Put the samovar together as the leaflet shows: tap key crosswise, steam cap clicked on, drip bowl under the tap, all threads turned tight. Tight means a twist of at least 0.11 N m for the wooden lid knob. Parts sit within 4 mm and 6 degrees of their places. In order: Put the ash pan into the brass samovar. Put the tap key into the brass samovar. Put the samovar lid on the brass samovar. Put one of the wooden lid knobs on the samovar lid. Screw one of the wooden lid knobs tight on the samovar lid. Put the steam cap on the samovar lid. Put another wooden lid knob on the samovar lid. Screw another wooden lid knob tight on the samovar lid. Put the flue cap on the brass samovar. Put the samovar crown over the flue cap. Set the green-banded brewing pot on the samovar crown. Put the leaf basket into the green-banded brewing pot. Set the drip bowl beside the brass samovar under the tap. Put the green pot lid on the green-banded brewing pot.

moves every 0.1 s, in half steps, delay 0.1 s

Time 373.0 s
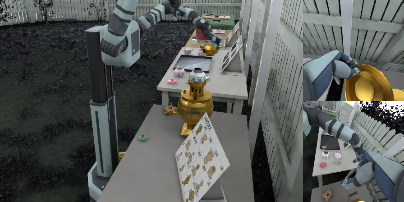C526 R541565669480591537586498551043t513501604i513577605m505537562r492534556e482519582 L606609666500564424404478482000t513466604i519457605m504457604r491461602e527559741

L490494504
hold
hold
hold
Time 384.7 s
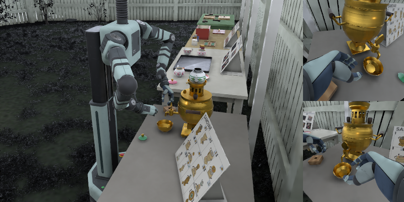C526 R502691599513570570599497485024t513514604i513565605m505537562r492534556e474615525 L526695650465565433406474524023t512479604i517443606m503443605r490442602e532611737

R448566447506512501500
R449564449506510501500
R459554457504508500500
R469540470503506501500
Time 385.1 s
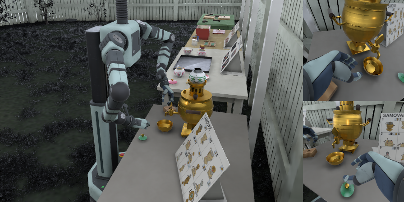C526 R490706586518567572597498477024t513514604i513565605m505537562r492534556e464625528 L526695650465565433406474524023t512479604i517443606m503443605r490442602e532611737

R483522484501504502500
hold
R498500501
hold
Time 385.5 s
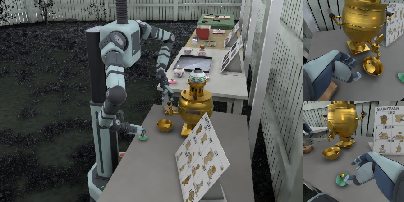C526 R487710583520566572597499474024t513514604i513565605m505537562r492534556e463627529 L526695650465565433406474524023t512479604i517443606m503443605r490442602e532611737

R498500501
R500508507
R502518515
R505530523497500499500
R508536528496500500500
